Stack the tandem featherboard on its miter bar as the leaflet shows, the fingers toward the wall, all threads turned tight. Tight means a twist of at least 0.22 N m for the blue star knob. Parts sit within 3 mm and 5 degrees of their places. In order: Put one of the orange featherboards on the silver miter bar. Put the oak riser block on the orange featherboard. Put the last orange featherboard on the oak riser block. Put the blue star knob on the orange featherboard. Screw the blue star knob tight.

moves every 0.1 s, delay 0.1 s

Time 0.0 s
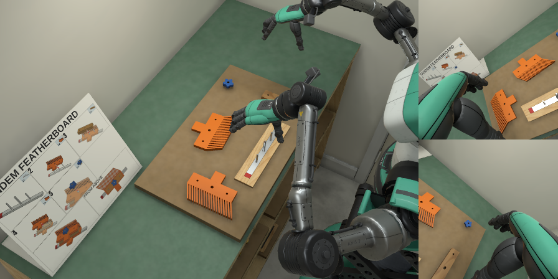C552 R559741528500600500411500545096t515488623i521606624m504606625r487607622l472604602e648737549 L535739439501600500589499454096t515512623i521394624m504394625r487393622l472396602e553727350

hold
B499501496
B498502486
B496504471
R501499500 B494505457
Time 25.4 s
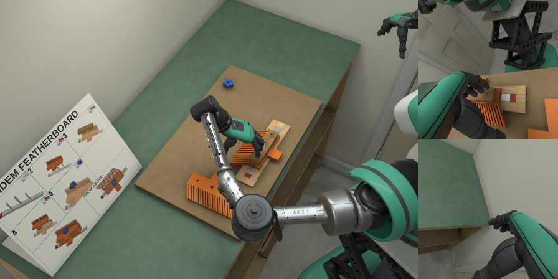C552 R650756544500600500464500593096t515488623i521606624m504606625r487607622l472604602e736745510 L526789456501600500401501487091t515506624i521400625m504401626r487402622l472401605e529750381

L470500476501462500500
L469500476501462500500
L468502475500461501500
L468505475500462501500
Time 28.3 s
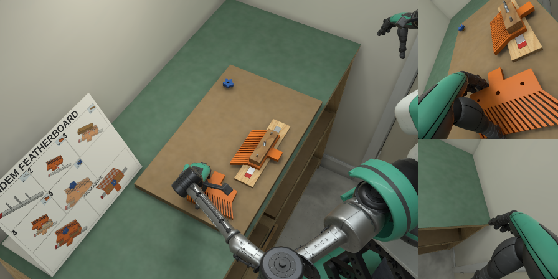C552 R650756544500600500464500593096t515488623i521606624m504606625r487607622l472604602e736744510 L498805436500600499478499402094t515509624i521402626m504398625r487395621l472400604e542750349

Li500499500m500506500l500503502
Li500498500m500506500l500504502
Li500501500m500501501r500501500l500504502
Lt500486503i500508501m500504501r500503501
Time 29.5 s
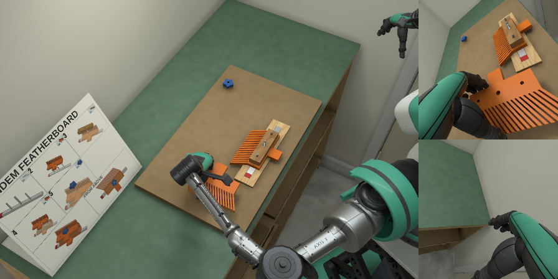C552 R650756543500600500464500593096t515488623i521606624m504606625r487607622l472604602e736744510 L500791438499600499469499405088t516505625i521405626m504401625r488397622l472406608e541750350

L531481531500533499500
L534491533500536499500
L534498533499537500500
L533499532500537500500
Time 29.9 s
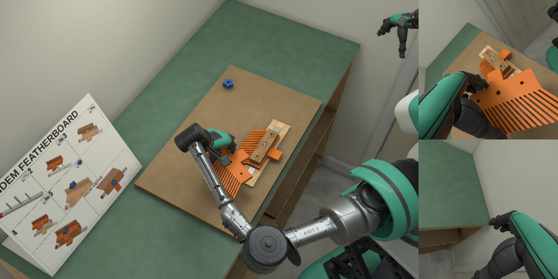C552 R650756544500600500464500593096t515488623i521606624m504606625r487607622l472604602e736744510 L513785450500600500429500430088t516505625i521405626m504401625r488397622l472406608e534749362

L533499531500537499500t498468502
L532500531500537499500e490497549
L533500532499537500500e494495551
L535499534499536500500
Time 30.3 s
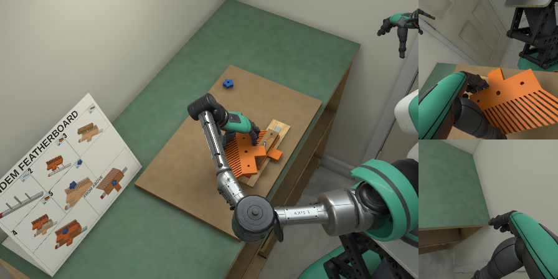C552 R650757544500600500464500593096t515488623i521606624m504606625r487607622l472604602e736744510 L527785463500600500403500477088t515505625i521405626m504401625r488397622l472406608e528749382

L536500534500533500500
L534502532500528500500
L527504525500521500500
L519507518500514500500
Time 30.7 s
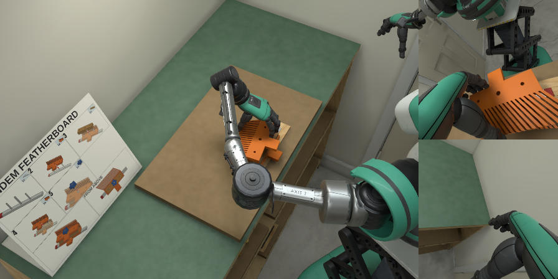C552 R650757544500600500464500593096t515488623i521606624m504606625r487607622l472604602e736744510 L541785477500600500402500522088t514506625i521405626m504401625r488397622l472406608e529749404

R500499499 L510507509500507500500
L504503503
hold
hold
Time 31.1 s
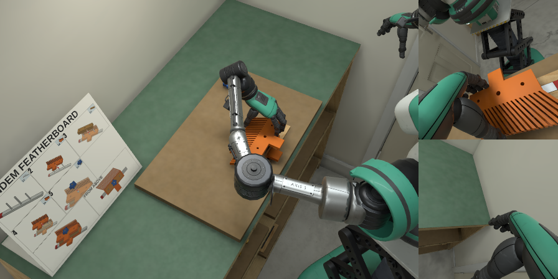C552 R650756544500600500464500593096t515488623i521606624m504606625r487607622l472604602e736744510 L545788481500600500405500531088t514506625i521405626m504401625r488397622l472406608e530750411

hold
L501500499499500501500
L502501498498501502500e500496501
L502503498498501501500
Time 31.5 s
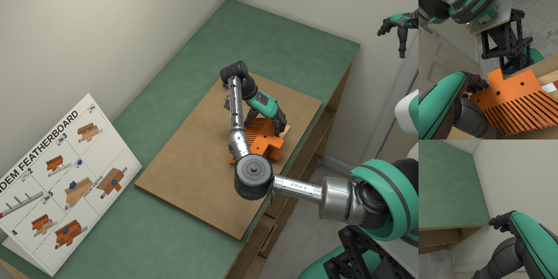C552 R650756544500600500464500593096t515488623i521606624m504606625r487607622l472604602e736744510 L545788480500600499405500531088t514506625i521405626m504401625r488397622l472406608e530750411

L501504499t501468502i499518501m501511500r500505501
L500505500
L500505499
L500505499
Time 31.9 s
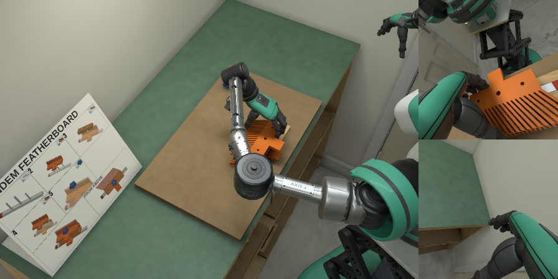C552 R650756544500600500464500593096t515488623i521606624m504606625r487607622l472604602e736744510 L545790480499600498405500532088t515506625i521405626m504401625r487397622l472406608e530749411

L500505499
L500505500
L500505500
L500505500
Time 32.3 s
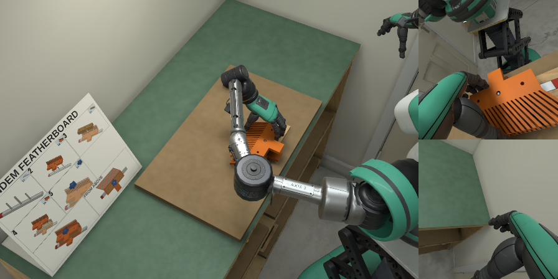C552 R650756544500600500464500593096t515488623i521606624m504606625r487607622l472604602e736744510 L545793480499600498405500532088t515506625i521405626m504401625r487397622l472406608e530750411

L501505500
L501505499
L500505499
hold
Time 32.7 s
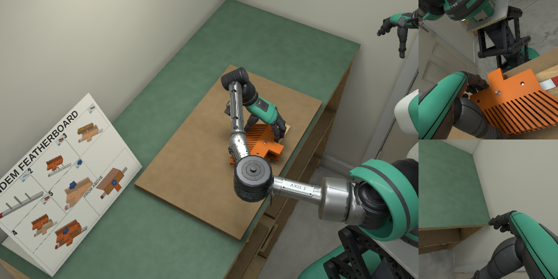C552 R650756544500600500464500593096t515488623i521606624m504606625r487607622l472604602e736744510 L545795480499600498405500532088t515506625i521405626m504401625r487397622l472406608e530751411

hold
L500499500
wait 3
Lt499468502
hold
Lt499484502i500509501m500505500r500502501
Lt501500500i500501500m500501500r500501500
Lt500501500i500499500m500499500r500499500l500499500
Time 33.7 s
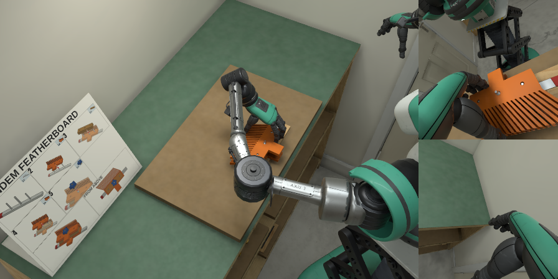C552 R650756544500600500464500593096t515488623i521606624m504606625r487607622l472604602e736744510 L545795480499600498405500532089t515506625i521405626m504401625r487397622l472406608e530751411

L500498500t500501500i500498500m500498500r500498500l500498499
L500493499t500501500i500498500m500497500r500497500l500497499
L500485499i500497500m500497500l500496498
L500484500t500502499i500492499m500495500l500492496
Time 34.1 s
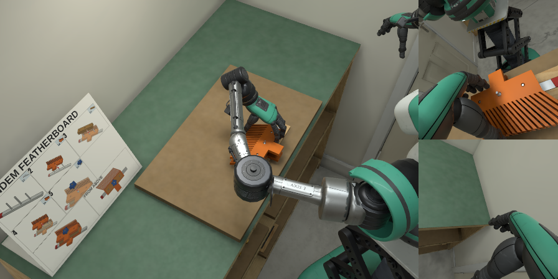C552 R650756544500600500464500593096t515488623i521606624m504606625r487607622l472604602e736744510 L545793480499600498405500532094t515509624i521402626m504398625r487394622l472405607e530751411

L501491500t500503499r500499500l500491495
hold
L500500500
Ll499500500
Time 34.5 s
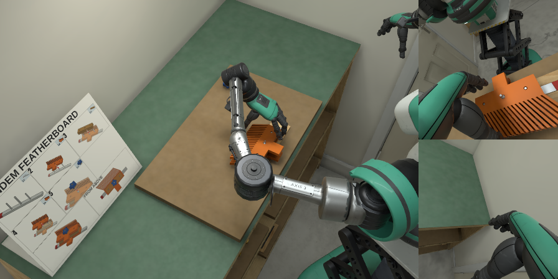C552 R650756544500600500464500593096t515488623i521606624m504606625r487607622l472604602e736744510 L545790480499600498405500532096t515512623i521395624m504394625r487393622l472396602e530750411

Ll500501501
hold
Lr500508501l500502501
Li501499500m501500500r500538496l502520506
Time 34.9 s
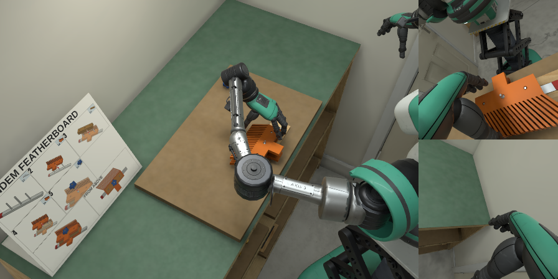C552 R650756544500600500464500593096t515488623i521606624m504606625r487607622l472604602e736744510 L545790480499600498405500532096t515512623i521395624m504394625r487393622l472396603e530750411

Li502499500m502500500r502563470l505551498
Lr503553450l507561470
Lr502526452l505541453
Ll502513464
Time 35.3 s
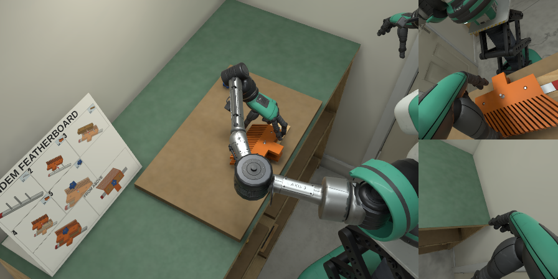C552 R650756544500600500464500593096t515488623i521606624m504606625r487607622l472604602e736744510 L545790480499600498405500532096t515512623i523395624m506394625r490459583l478458588e530750411

Lr500500491l500499485
Ll501500497
Lr500500498l501500498
Lt500495501i500502500m500502500l500500497
L499493503t500489501i500507501m500507500
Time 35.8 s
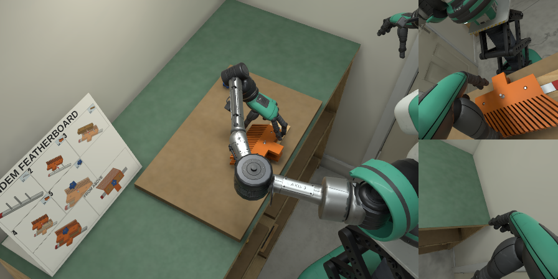C552 R650756544500600500464500593096t515488623i521606624m504606625r487607622l472604602e736744510 L545790480499600498405500532096t515512623i523395625m506394625r490460566l479461562e530750411

L497484508t500485501i501512500m500512500
L492482521500491500500t500487500m500512500
L486487536500479500500t499488500m500512500
L483493543500470500500t499494500i500506499m500512500e510493523
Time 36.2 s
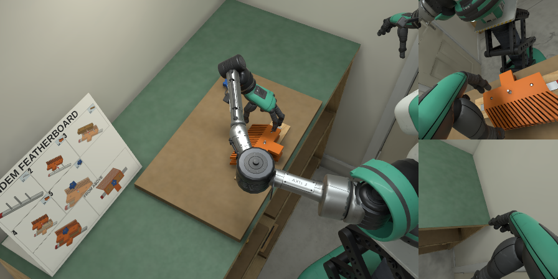C552 R650756543500600500464500593096t515488623i521606624m504606625r487607622l472604602e736744510 L543785486499600498403500523073t516495624i524409626m506407625r490460566l478461560e532748415

L484498542500466500500t500493500i500511500m500511500e508494518
L485499538501463501500t501492500i499504501m500501500l501500499
L486500535501462501500t501500500i500501500m500499500l501500500
L486499534502462501500t500501500i500501500m500501500
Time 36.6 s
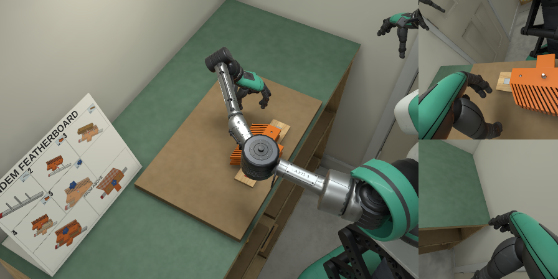C552 R650757544500600500464500593096t515488623i521606624m504606625r487607622l472604602e736744510 L536784503500600497403500474056t515486624i524415626m506416625r490460566l479461560e535747424

L487500533501463501500t500490499i500508499m500508499r500499499l500500499
L487500532501463501500t499499500i500502500m500503500r500499500l500499500e500496497
L487499531502463501500i500501500l500499500e499494496
L487499531502462501500t500505500i500499500m500499500r500500501l500500501e499494499
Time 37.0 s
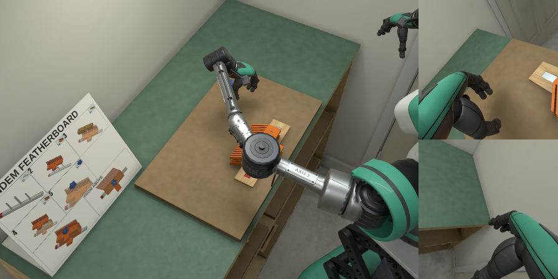C552 R650756544500600500464500593096t515488623i521606624m504606625r487607622l472604602e736744510 L531784517501600497430499429049t515483624i524419625m506420625r490459565l479461559e536746425

L488500531501462501500t500502500i500501500e502494501
L488500532501463501500e505493506
L487500533501463501500e508492513
L487505534501462501500e512492518
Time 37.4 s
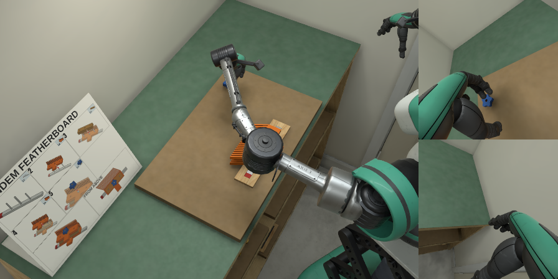C552 R650756544500600500464500593096t515488623i521606624m504606625r487607622l472604602e736744510 L526784530501600498476499403052t515487624i524420625m506420625r490460566l478461560e537743426

L487510535501462501500e517494524
L488517532501465501500m500500501e520498526
L490527525501468501500
L494530516501474502500
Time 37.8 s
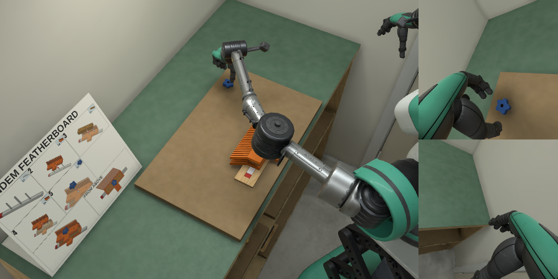C552 R650756544500600500464500593096t515488623i521606624m504606625r487607622l472604602e736744510 L521789543502600499527498404052t515487624i524420625m506420625r490460566l478461560e544741437

L497525508501482502500
L498516503500491501500
hold
L500501500500499500500
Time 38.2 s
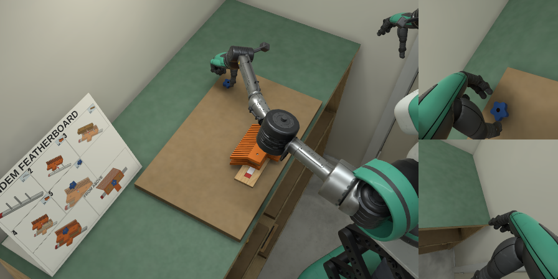C552 R650756544500600500464500593096t515488623i521606624m504606625r487607622l472604602e736744510 L519798547501600499548499412052t515487624i524420625m506420626r490460566l478461560e548744442

hold
hold
L502501498501501501500
L504504497
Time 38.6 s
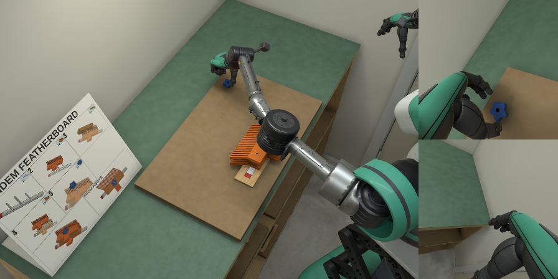C552 R650756544500600500464500593096t515488623i521606624m504606625r487607622l472604602e736744510 L519798547501600500548499412052t515487624i524420625m506420626r490460566l478461560e548744442

L503508497500501501500
L501511499
L500511500
L500508500
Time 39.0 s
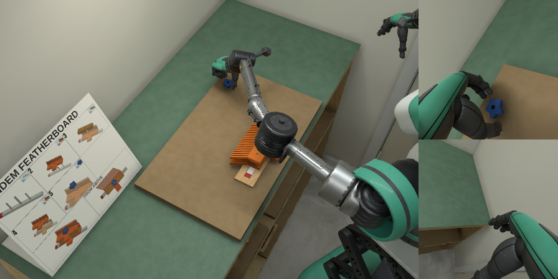C552 R650756544500600500464500593096t515488623i521606624m504606625r487607622l472604602e736744510 L520802546500600500547500412052t515487624i524420625m506420626r490460566l478461560e546745441

L500505500
hold
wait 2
Lt500495500i500505500m500506500
hold
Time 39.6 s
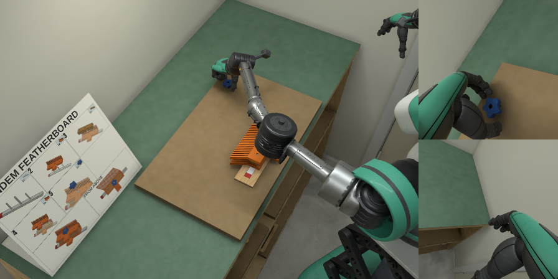C552 R650756544500600500464500593096t515488623i521606624m504606625r487607622l472604602e736744510 L520804546500600500547500412052t515487624i524420625m506420626r490460566l478461560e547746441

Lt500495500i500505500m500506500
Lt500496500i500505500m500506500
Lt500496500i500505500m500506500
Lt500496500i500505500m500506500
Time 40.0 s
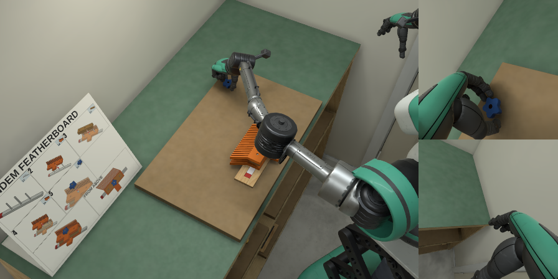C552 R650756544500600500464500593096t515488623i521606624m504606625r487607622l472604602e736744510 L520804546500600500547500412040t515481624i524426625m506427626r490460566l478461560e547746441

Lt500496500i500505500m500506500
Lt500496500i500505500m500506500
Lt500496500i500505500m500506500
Lt500501500i500499500m500506500
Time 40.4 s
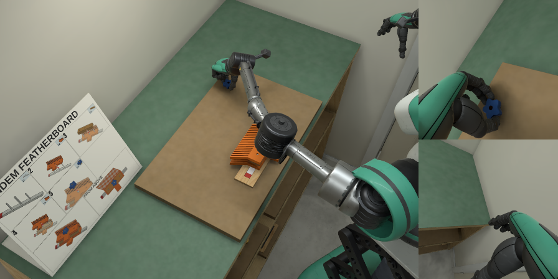C552 R650756544500600500464500593096t515488623i521606624m504606625r487607622l472604602e736744510 L520804546500600500547500412029t515477625i524431626m506435626r490460566l478461560e547746441

Lt500496499i500502499m500502499l501500499
Lt501489498i499505499m500503498r500500498l501500498
Lt501486497i499506499m500503498r500500497l501500497
Li499506499m500504498r500500497
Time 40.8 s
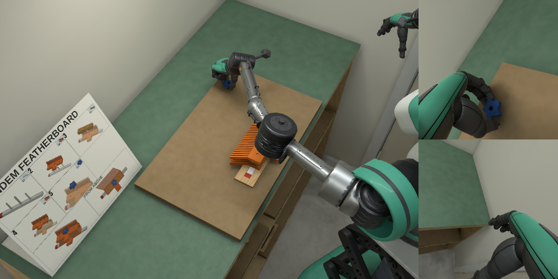C552 R650756544500600500464500593096t515488623i521606624m504606625r487607622l472604602e736744510 L520804546500600500547500412027t515477624i524432625m506438626r490460566l479461559e547746441

L500493500i499508498m500505498r500500497l501500497
L500482500r500500497
L501469496500498500500r500500497l500500498e498482495
L504459491500495500500t501488497r500500497l500500498e496474489
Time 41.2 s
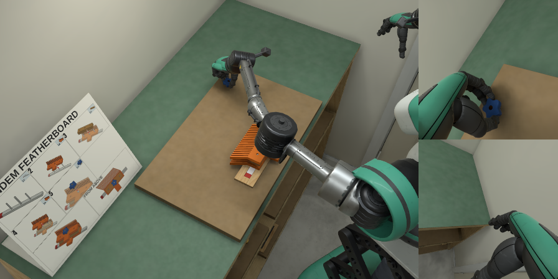C552 R650756544500600500464500593096t515488623i521606624m504606625r487607622l472604602e736744510 L520801546500600500547500412025t515475624i524432626m506438625r490460562l479461556e547745441

L507457481500491500500t501487497i499508498m500506498l500500498
L512466469500487500500t501486497i499509498r500499497l500499498
L515480459500482500500t501485496m500507497l500499498
L517491454500479499500t502484496i498510498e486479465
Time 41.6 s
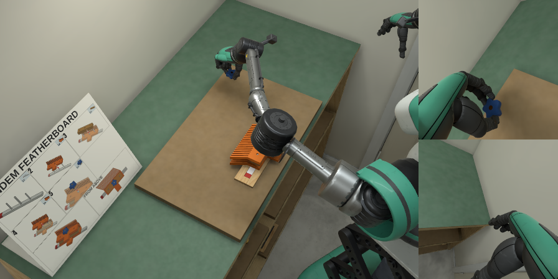C552 R650756544500600500464500593096t515488623i521606624m504606625r487607622l472604602e736744510 L523785539499600500557501418025t515475624i524433625m506438625r490460559l479460553e543733433

L518497453500477499500r500499499l500499499e490482469
L518500452499476499500l500499499e493485473
L518500452499475499500e495489478
L518499451499474499500r499499499l500499499e497489480
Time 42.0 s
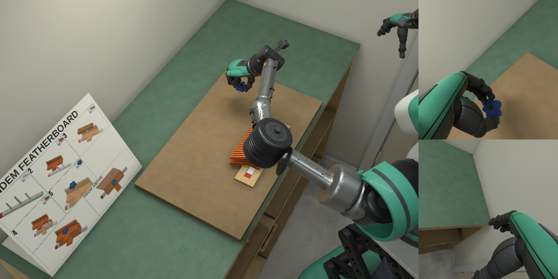C552 R650756544500600500464500593096t515488623i521606624m504606625r487607622l472604602e736744510 L530783519500600501580501440025t515475624i524433626m507439625r490459557l478459552e537726419

L518501451499474499500e498491483
L518500452499474499500
L518500452498475499500
L518501452498477499500
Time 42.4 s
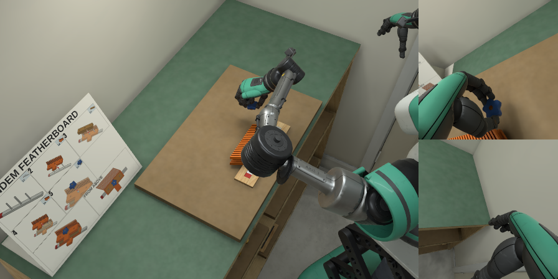C552 R650756544500600500464500593096t515488623i521606624m504606625r487607622l472604602e736744510 L538783499500600502596500474025t515475624i524433626m507439625r490458556l478458551e536722410

L517502454499480500500e498497484
L517503456499483499500e498498484
L514505464499487499500e498500487
L510508475499491499500
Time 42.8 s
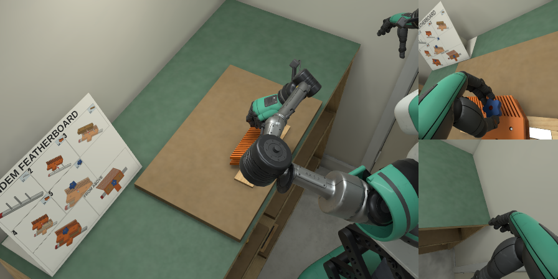C552 R650757544500600500464500593096t515488623i521606624m504606625r487607622l472604602e736744510 L545783480500600502600500503025t515475624i524433626m507439625r489458556l478458551e535721403

L505508485498495499500
L502504494
L501501499499499500500
hold
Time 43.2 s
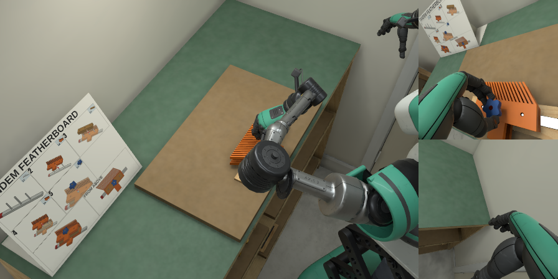C552 R650756544500600500464500593096t515488623i521606624m504606625r487607622l472604602e736744510 L547786472501600501599499511025t515475624i524433626m507439625r489458556l478458551e534722400

hold
hold
L499500499
L497501498500501500500
L496502498
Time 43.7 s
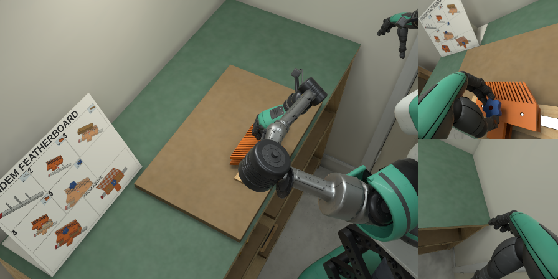C552 R650756544500600500464500593096t515488623i521606624m504606625r487607622l472604602e736744510 L547786472500600500599500512025t515475624i524433626m507439625r489458556l478458551e534722401

L497503498
L498505499
L499506500
L500506500i499510497m499506498r500499500
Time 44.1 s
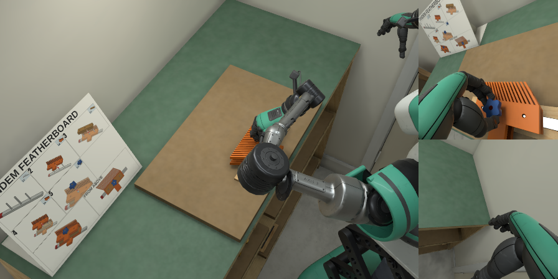C552 R650756544500600500464500593096t515488623i521606624m504606625r487607622l472604602e736744510 L546787472501600500599499511025t515475624i524433626m507439625r489458556l478458551e533723400

L501505500
L501503500
L500501500
hold
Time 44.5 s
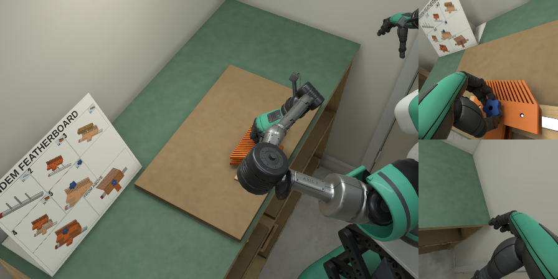C552 R650756544500600500464500593096t515488623i521606624m504606625r487607622l472604602e736744510 L546790472500600500599500511024t515475624i525433626m506439625r490457556l478458551e533724400

hold
L500500500500512500500
L500500500500525500500
L500500500500539500500e494514461
